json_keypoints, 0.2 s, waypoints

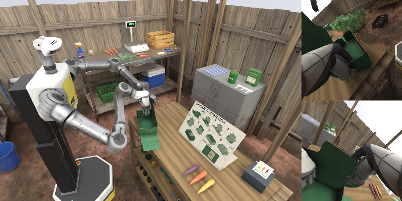R 637 -62 1114, 38 0 -93, 93 -2 38, 56, tips 13 15 134, 25 87 135, 7 87 135, -11 87 131. L 624 79 914, -1 -2 -100, 1 100 -2, 18, tips 16 -36 133, 24 -70 135, 6 -71 134, -11 -72 131. Base. Camera 443 -1024 1822, 17 80 -57, 98 -21 0
{"right": {"points": [591.6, -62.1, 1225.5, 601.8, -61.2, 1100.0, 672.2, -62.4, 1128.7], "thumb": [12.7, 14.6, 133.7], "index": [25.3, 86.8, 135.4], "middle": [6.6, 86.8, 135.2], "ring": [-11.0, 87.3, 131.4]}, "left": {"points": [624.8, 82.3, 1033.9, 624.4, 98.2, 913.5, 624.0, 60.5, 914.4], "thumb": [16.4, -36.5, 132.6], "index": [24.3, -69.7, 134.8], "middle": [6.5, -71.0, 134.5], "ring": [-11.4, -72.1, 131.3]}, "base": [0.0, 0.0, 0.000]}

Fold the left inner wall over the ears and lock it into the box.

{"right": {"points": [591.5, -62.2, 1225.4, 601.8, -61.4, 1100.0, 672.0, -62.6, 1128.7], "thumb": [12.4, 14.7, 133.7], "index": [25.3, 86.1, 135.3], "middle": [6.5, 86.4, 135.2], "ring": [-10.9, 87.1, 131.4]}, "left": {"points": [624.4, 81.1, 1034.9, 623.9, 89.3, 914.6, 623.7, 67.0, 915.2], "thumb": [16.4, -46.5, 129.6], "index": [24.3, -62.7, 132.8], "middle": [6.5, -68.1, 133.5], "ring": [-11.4, -70.1, 130.3]}}
